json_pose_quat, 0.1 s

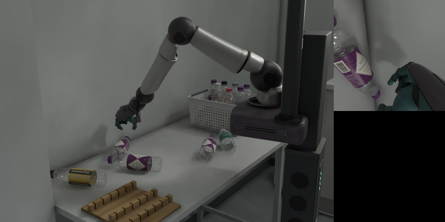R 674 23 867, 18 -54 -82, 93 37 -4, 27, tips 15 18 124, 15 76 125, 6 43 74, -10 40 66, -22 39 60. Base. Camera -303 1418 1453, 46 -84 -29, -88 -48 -2
{"arm": {"position": [0.674, 0.023, 0.867], "rotation": [0.234, 0.531, 0.793, -0.182], "gripper": 0.027, "thumb": [0.015, 0.018, 0.124], "index": [0.015, 0.076, 0.125], "middle": [0.006, 0.043, 0.074], "ring": [-0.010, 0.040, 0.066], "little": [-0.022, 0.039, 0.060]}, "base": [0.000, 0.000, 0.000]}

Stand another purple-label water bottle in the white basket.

{"arm": {"position": [0.686, 0.022, 0.833], "rotation": [0.248, 0.529, 0.794, -0.169], "thumb": [0.016, 0.018, 0.124], "little": [-0.022, 0.039, 0.059]}}
